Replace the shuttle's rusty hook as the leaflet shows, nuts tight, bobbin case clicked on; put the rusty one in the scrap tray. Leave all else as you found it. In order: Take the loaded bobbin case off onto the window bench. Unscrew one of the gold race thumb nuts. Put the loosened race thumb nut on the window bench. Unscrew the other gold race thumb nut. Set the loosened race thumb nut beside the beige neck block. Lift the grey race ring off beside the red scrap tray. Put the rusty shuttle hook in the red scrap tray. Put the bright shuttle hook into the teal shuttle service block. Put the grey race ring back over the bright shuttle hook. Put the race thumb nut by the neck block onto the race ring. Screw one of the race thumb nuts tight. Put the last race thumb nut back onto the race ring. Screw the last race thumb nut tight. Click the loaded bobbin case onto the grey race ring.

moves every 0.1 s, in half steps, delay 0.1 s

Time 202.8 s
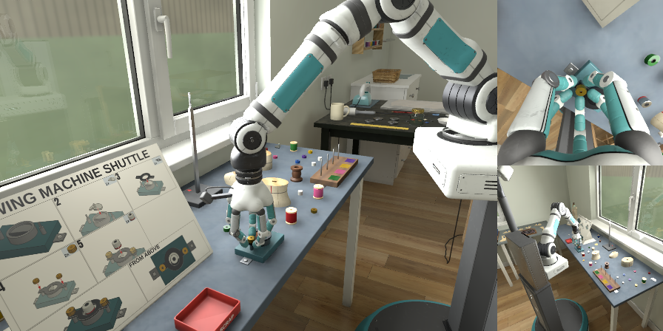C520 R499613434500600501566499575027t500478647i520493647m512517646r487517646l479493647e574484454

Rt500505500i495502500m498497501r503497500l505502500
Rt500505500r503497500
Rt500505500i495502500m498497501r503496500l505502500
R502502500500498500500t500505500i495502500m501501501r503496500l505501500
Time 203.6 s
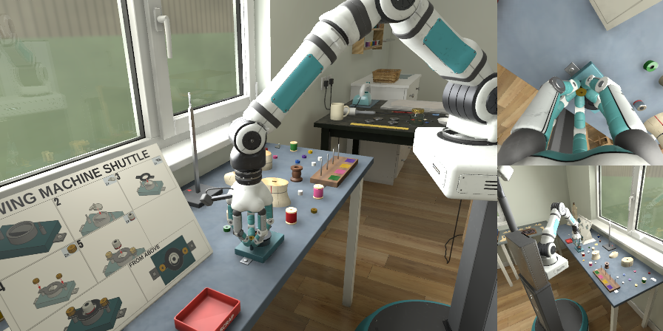C520 R499613434500600501546499589016t500487648i515496648m509515646r488512647l487496648e573484454

R502502504500394500500t500510493i484505490m494486492r515488490l514505490
R502502504498394500500t500512493i482505489m493484491r519489489l515506489
R500500504498394502500m494485492r521493490l514507490
R498500504500394502500r523497491l514506491
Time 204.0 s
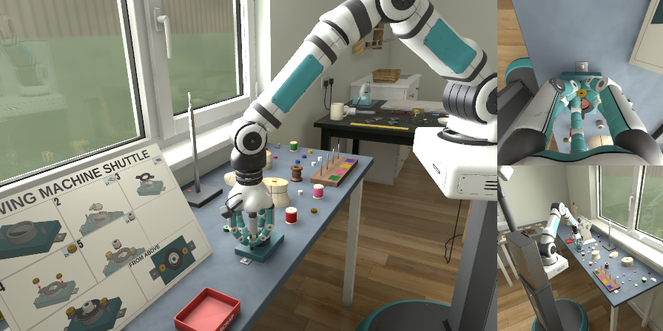C520 R499614434501600501479500598014t500489646i513497647m508515645r484505646l489495646e573484454

R498498504500394502500i482503489m493485491r524500492
R496498504498392502500t500508495i484503490m491485490r525502492l510509493
R496498504498392502500i487504492r514495493
R494498502500394502500i488506492m492485491
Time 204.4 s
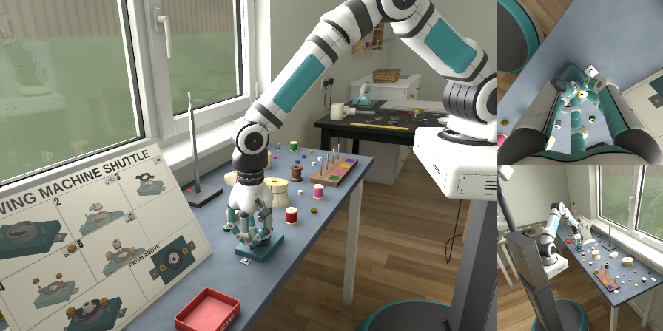C520 R500614434500600500416500554011t500490645i510495646m509515646r487502644l493492644e574484454

R494498502500394502500t500509494r513495493
R494498500500394502500i489506493m491484490
R494498498500394502500i489506493
R494498498500394502500i489507493
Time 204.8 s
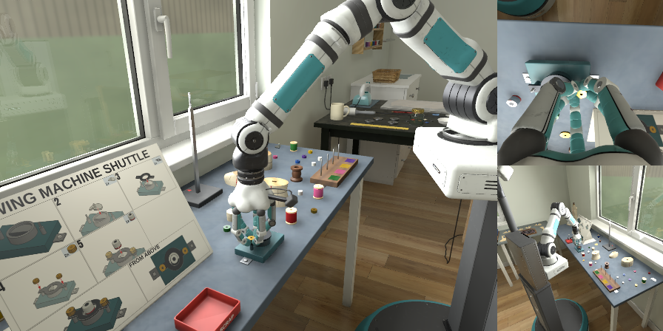C520 R500614435500600500402500478011t500490645i510495646m509514646r486501643l493492644e574484454

R492498501498392502500i490505494m494484491r515498494
R490498501498392502500t500510494i488503492m494487492r519499494
R484498501500392504500
R486500499500392504500m495491494
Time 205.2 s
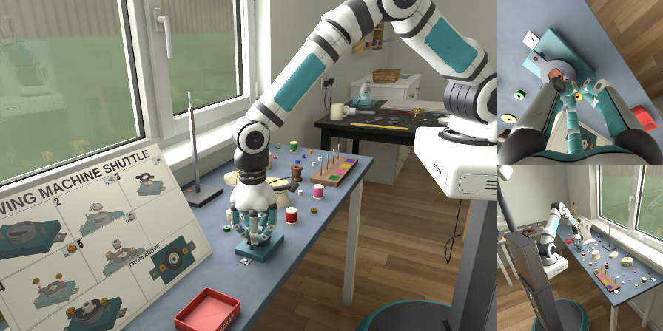C520 R501613434501600499447500415010t500490645i507498644m505509643r482497642l491490645e574484454

R492500495498392504500
R493500492498392502500
R495500492500392502500
R497500490500394502500
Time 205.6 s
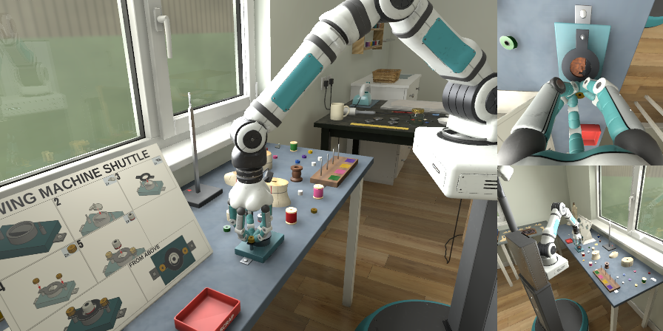C520 R499613436501600500534500406009t500491645i508496644m511506643r484499643l492490645e573484454

R499500490498394502500
R501500490498396500500
R505500490500430500500
R507500489500472500500
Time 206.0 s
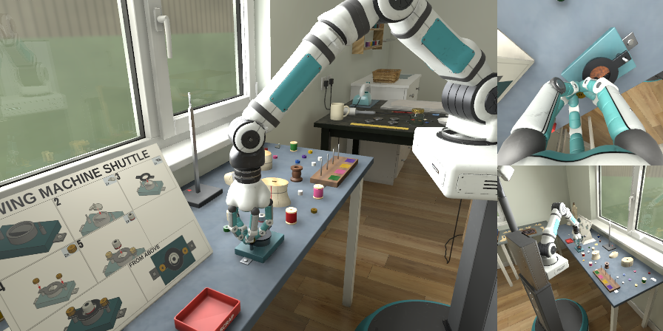C520 R498613436501600500586500449009t500491645i508496644m512505643r485500643l492491645e573484454

Ri488506492m488496494
hold
Rt500507496i490506493m490496495r514496494l510507493
Rt500503498i496502497m495499498r506498497l505504497
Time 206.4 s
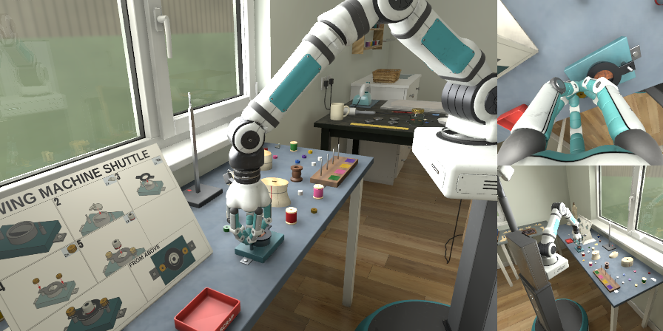C520 R498613435500600501591500459009t500491645i508495645m513504643r485502644l491492645e573484454

Rt500499500i500501500m500501500r500499500l500499500
R510502493498502500500i500501500r499500500l499500500
R508502495498506500500i500501500m499502500r500501500
R506502498500538498500t500501499i500502499m499503500r500501500l498501500
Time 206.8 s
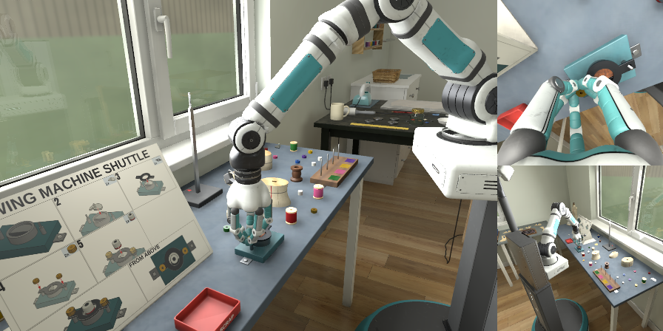C520 R498613435500600500591500459013t500488646i510492646m515503643r484502644l491489645e574484454

R506502498500578498500t500500499i502502499m499504500r499502500l497501500
R506502498498600500500t500495499i507503499m501508501r499506500l494501500
R506502498498604500500t500493499i509503500m500512502r501508501l493502500
R504500498500604500500t500493500i509503502m499512503r503509502l494502501
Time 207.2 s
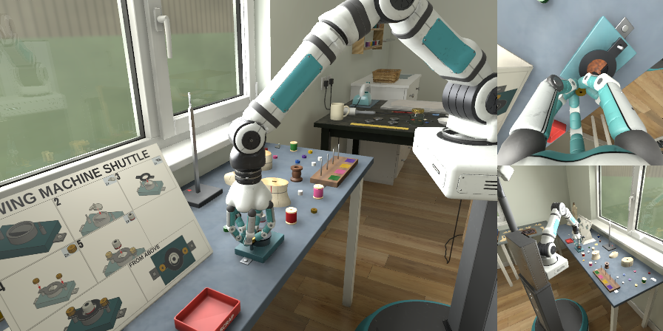C520 R499614434500600500553500415019t500484646i514490645m516509644r484506644l486490646e574484454

R502500500500604500500i508504502m498507502r503508502l495503501
R502500502500604500500t500499501i507503502m498502501
R504502504500606500500i503501502m498500501r502504501
R504502502498604500500t500499501i498500500m498498499r503499499l503502499
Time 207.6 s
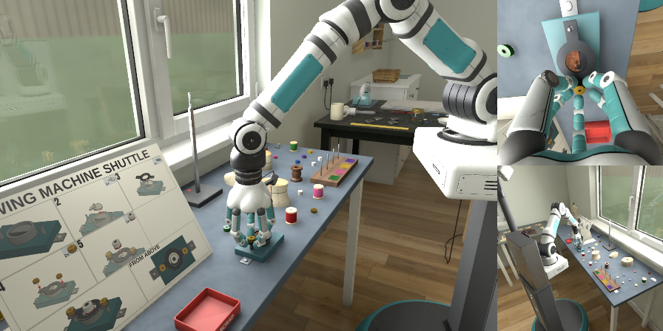C520 R499613434500600500486500401026t500480645i521495646m514518646r487515646l481493646e574484454

R504502502498604500500t500503498i489501495m494493495r507493495l510503495
R504502502500604500500t500508496i484504491m491488492r510486491l516505491
R504502502500604500500r509488492l514504492
R504500500498604500500i491503495
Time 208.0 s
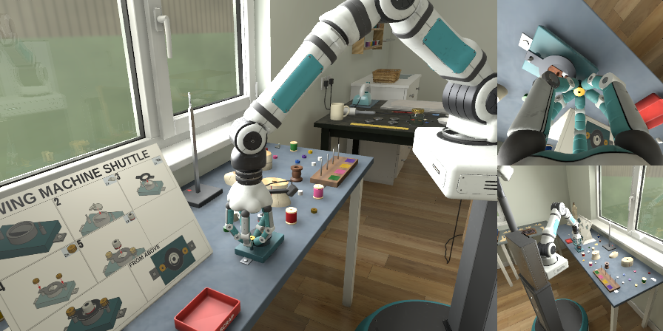C520 R499614434500600500420500441014t500484643i514496643m509512642r492511643l485496644e574484454

R504500500498604500500r505491495l513500494
R506500500498604500500l514496494
R504500500500604500500m496496497l512496495
R504500498500606500500t500504499i495502498m497498499r503493496l509495497
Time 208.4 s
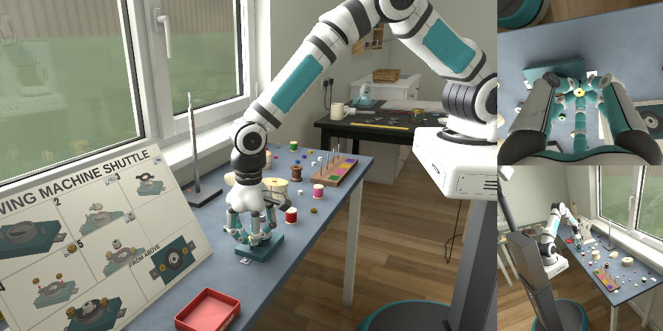C520 R498614435499600500401499515012t500484644i514496643m508511642r493511644l486499643e574484454

R504500498498606500500i495501498m498498499l509495497
R504500498498604500500t500503499i496501498m499499499r502495497l508494497
R504502498498604500500t500501499i498500499m500501500r501497498l506493498
R504502496500604500500t500498500i501499501m502503502r499499500l502494500
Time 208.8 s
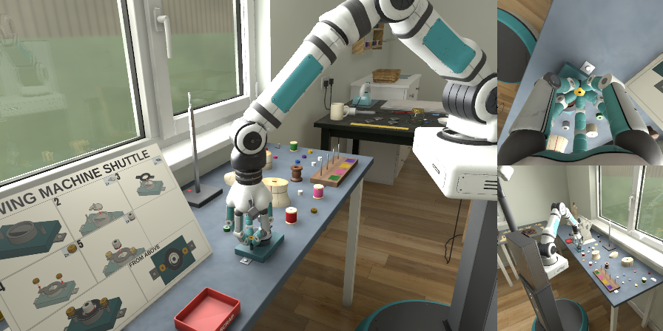C520 R499614435500600501442499582013t500484644i514496643m508512643r492511644l486498644e573484454

R502502496500604500500t500497501i502499501m502504502r498500501l500494501
R502502498500604502500t500498501i501498500m502502501r500499500l500499500
R502502498500604502500t500497502i504497503m502502503r495504503l494500502
R502502498498604500500r493504503l493500502
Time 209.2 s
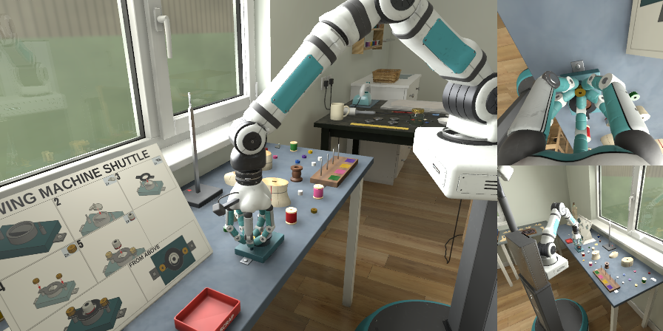C520 R499614434500600501518499598018t500482645i516496644m510515644r494514644l486493645e573484454

R502502500498576500500i503499502r491505504l495499502
R504504502500534500500m500502501r491504504
Rm499504501r491503503
R506504500m498505501r490503504l501500500
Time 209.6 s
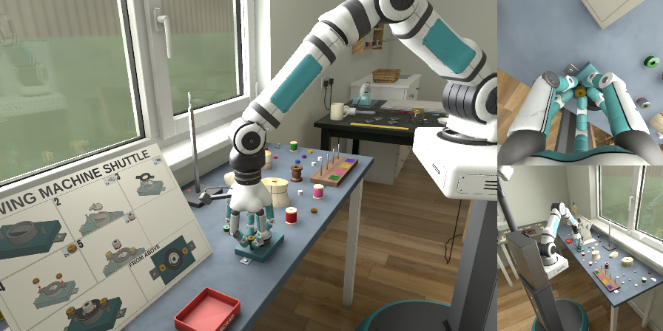C520 R498614434500600501566499575022t500480646i519494647m513513646r493517645l480494647e573484454

Rm497504501r490503503
Rt500503500i496501500m496500501r495501502l504501500
Rt500504500m495499500r497501501l505502500
Rt500504500i495502500m495498500l505502500
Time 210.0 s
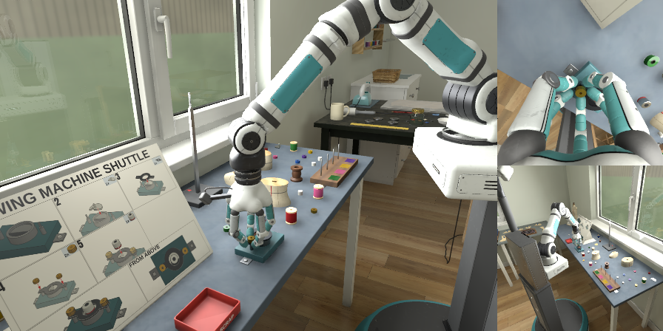C520 R498613434500600501566499575022t500481646i518494647m513513647r490516645l482494647e573484454

Rt500504501i495502500m494498500l505502500
Rt500504501i495502500m494498500l505502500
Rt500505500i495502500m493497500l501500500
Rt500506499i500500499m496501499
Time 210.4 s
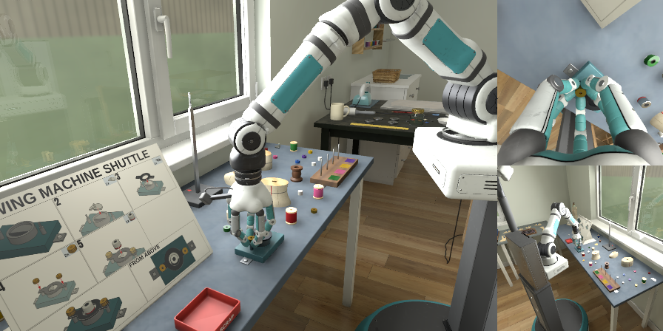C520 R498614434500600501566499575017t500486647i514496648m513510648r490516645l486495648e573484454

Rt500502499i496501498m494499498r498501501l505501498
Rt500509495i486505492m488490492r505492496l516505492
Rt500515490i477508485m482482484r510484490l524508484
Rt500519487i473509480m478477479r513481486l528510479
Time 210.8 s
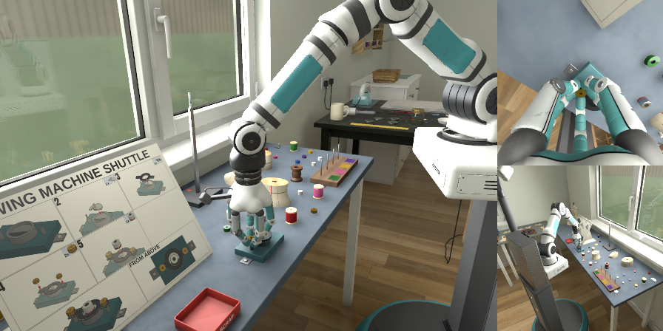C520 R498614434500600501566499575014t500489647i512496647m513510648r490514644l487496647e573484454

Rm478478479l527509480
Rt500517489m477482480l523509483
Ri478512483m477491486r511482487
Rl523508483
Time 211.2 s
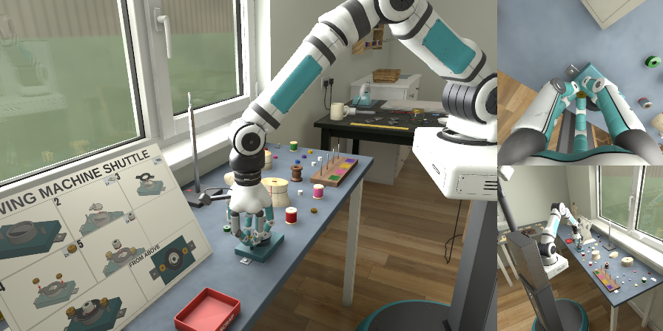C520 R498614434500600501567499575010t500491645i509494645m513501644r492514644l490496646e573485453

Ri479513483m476492486
hold
R508502503500484500500t500515490i479513483m475493485r510480486l523509482
R508502505500462500500
R508502505500448500500
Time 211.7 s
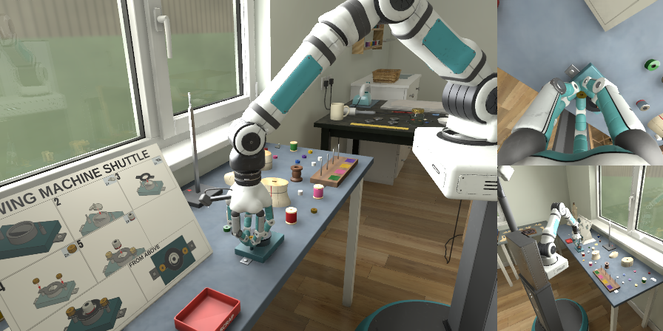C520 R498614434500600501560500580010t500491645i509495645m513502644r491514644l491495646e573484453

R508502505500444500500m474492485r512481486l523511482
R508502505500444498500
R508502505500444498500i479510484m474491484r515483486l522514482
R508502505500456500500
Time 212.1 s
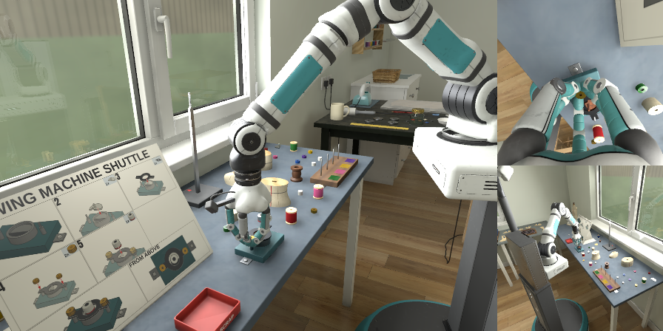C520 R498614434500600500524500597010t500491645i509497645m511504645r487512644l492492645e573484454

Rr518484486l520517483
hold
Rt500514491i480508485r519485486l519518483
Rt500513491i481507486m477489484r517484486l520516483
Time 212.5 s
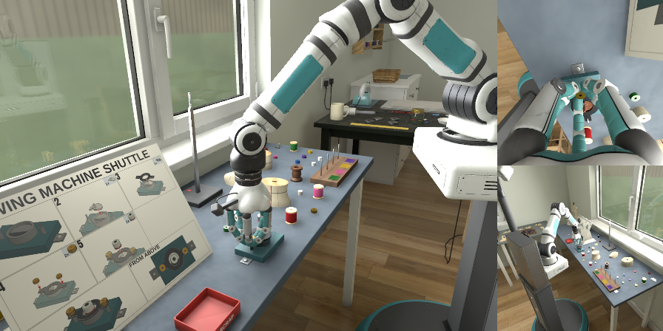C520 R498614433499600500510500599010t500491645i509497645m511505645r487512644l492492645e573484453

Rt500506496i490504494m491493494r509493494l510508493
Rt500499500i500501500m499500500r500499500l500499500
R506502506500500498500i501501500m500501500r499500500
R506502506500502498500m499502500r499501501l499500500
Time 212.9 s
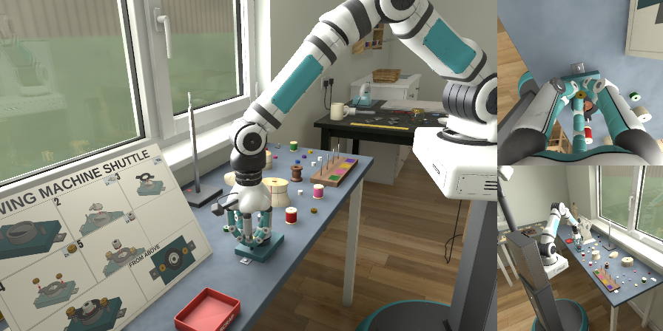C520 R498614434500600500511500599012t500489646i510495646m513504645r487512644l491491646e573484454

R506502506500522500500t500500499i500501499m499502500r499501500
R504502504500554500500t500499499i501501499m499503500r498502501l498501500
R504502504500574500500t500495499i506500499m500507500r495506501l492501500
R504500504500578500500t500491500i510500499m500510500r494510502l488502500
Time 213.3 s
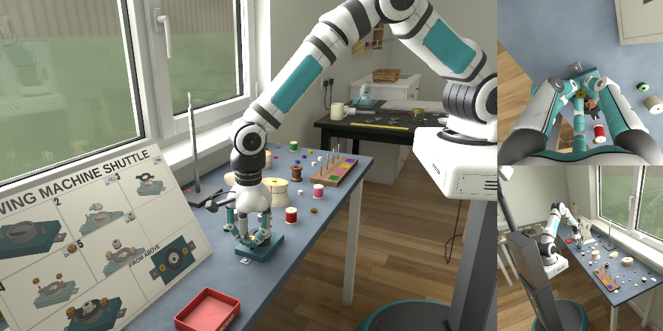C520 R498614434500600500537500593015t500487645i512494646m514506646r487513643l489491646e573484454

R506500504500558500500i511500500m500510500r493513503l491503500
R504498502500526500500t500496501i507499501m499509501r496509503l495502501
Rt500499501i502499501m499510502r500503502
Ri499499501m498510503r502498501
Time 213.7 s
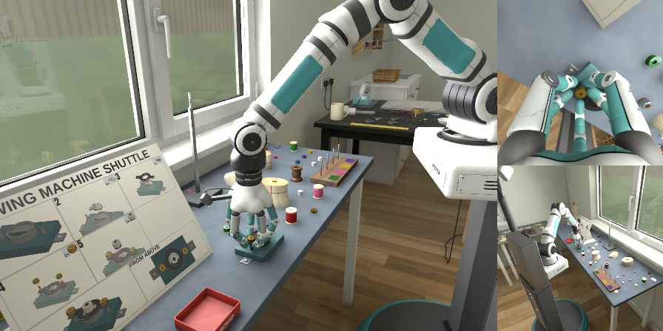C520 R499614434500600501566500575032t500479646i522494646m515512644r481525646l480494646e573484454

R504500502i498500501m497510503r503497500
Ri501499501m498510503r501499500
Rt500504500i497500500m497503502r502498500l505501500
Ri495501500m496502502r503496500
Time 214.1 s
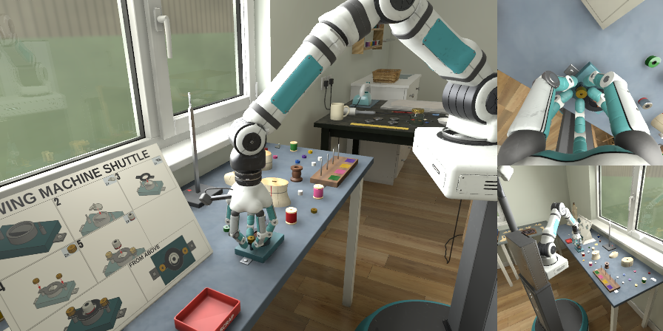C520 R498614434500600501566500575030t500480646i521493647m514514645r483522647l480494647e573484454

Rt500505500m496501502l505501500
Rt500505500i495502500m495500501r504496500l506502500
Rt500504500i495502500m495500501r504496500l505502500
Rt500505500i495502500m494499501r504496500l506502500
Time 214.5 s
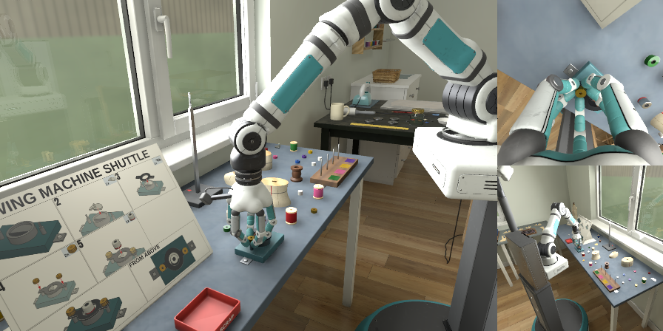C520 R498614434500600501566499575021t500486647i516495647m514512646r486518647l485495647e573484454

Rt500501500i494502499m494499500r504496499l501500499
Rt500499500i499500499m493498500r504496500
Rm495501499r503496500
Rt500507497i490503495m491495495r505494496l511504495
Rt500515492i480507488m485487488r511486489l521507488
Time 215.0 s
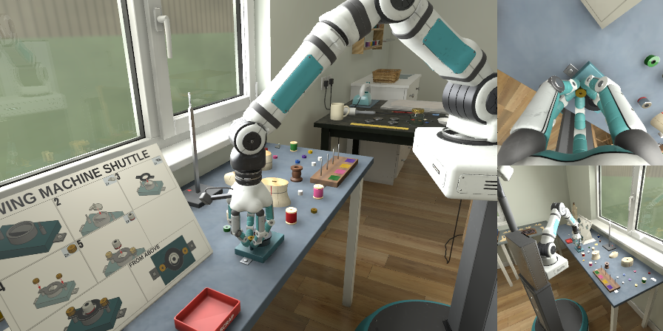C520 R498614434500600501566499575016t500486647i514495647m513510648r489514647l486495647e573484454

Rt500520487i472510480m479480480r516479481l528510480
Rt500519488m478480480l525508482
Rt500517489r516480482
Rm478482481
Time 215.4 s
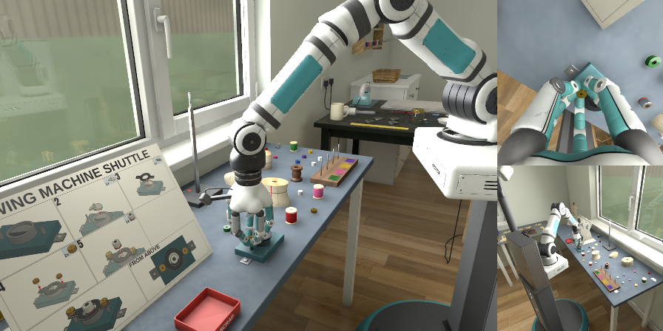C520 R498614434500600501566499575013t500490645i512495647m514508646r489512646l490497646e573484454

Ri474511480r517481483
hold
R506502504500480500500m477483481
R506502504500458500500
R506502504500446500500
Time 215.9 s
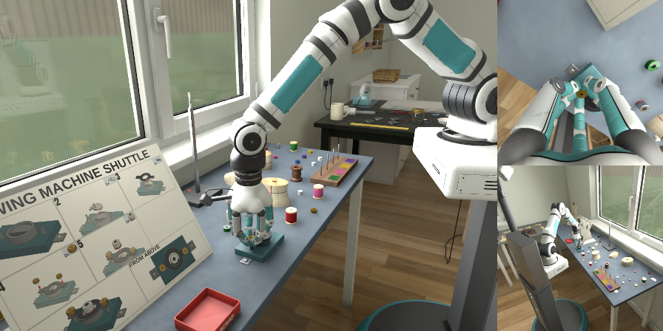C520 R498614434500600500559500581012t500490645i512495647m513508646r489512646l490496646e573484454

R504502504500444500500i474511480r519483483
R504500504500444500500r521485484l524509483
R504500506500444498500i475508481r522488484l523510483
R504500506500460498500r524490485l523512483
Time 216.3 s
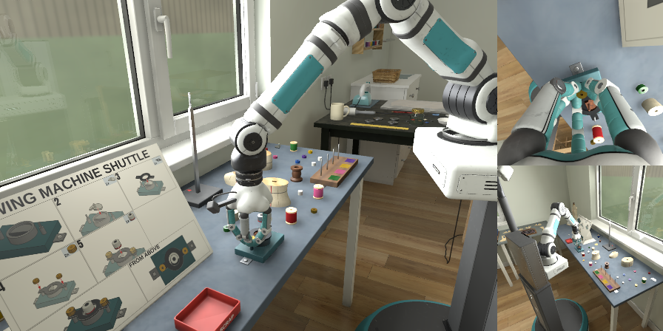C520 R499614433500600500517500599011t500491645i511499646m511511647r486506644l491495646e573484454

Ri474506481m480479480r525492485
Rt500514491r526493486
hold
R503500508t500512492i480509484m482481483r520491487l519510485
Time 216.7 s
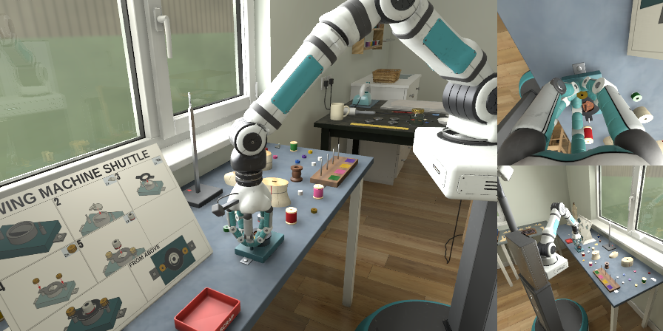C520 R499614433500600500510500599010t500492645i507493645m514510647r488507644l491497646e573484453

Rt500505497i492506494m490493494r507496496l508503495
Rt500499500i502502500m497502500r498500500l500498500
R501500508502500502500m498502500l500498500
R500500506502504502500t500500499i502502500m498503500r499501500l500499500
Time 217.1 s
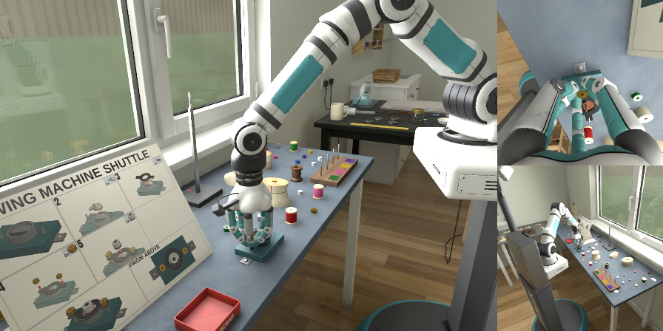C520 R499614434500600500510500599013t500489646i509492645m514510647r486507644l489495647e573484454

R502500506500530500500t500500499i502503500m499502500l500500499
R502498506500560500500t500499499i503502500m500503500r499503500l499500499
R502496504500574500500t500494500i508502500m502506500r497508501l494498499
R502496504500576500500t500492500i509502500m501506500r499509501l492498499
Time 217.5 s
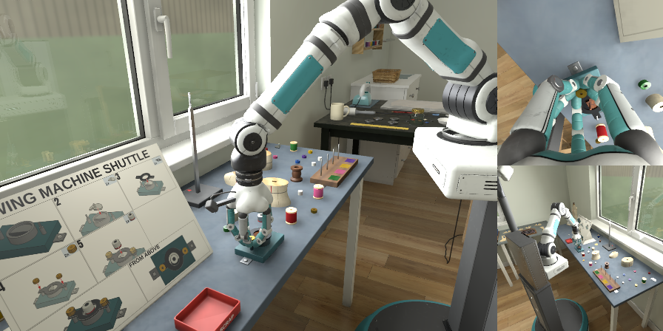C520 R499614434500600501547499588019t500486645i514492646m514513647r485510644l486494646e573484454

R502496504500552500500t500491500i509502500m500506500r501508502l493499500
R502498502500520500500t500496501i503500501m500507501l496500501
Rt500500501m499508502r502501501l499501501
Rm499508502r502499501
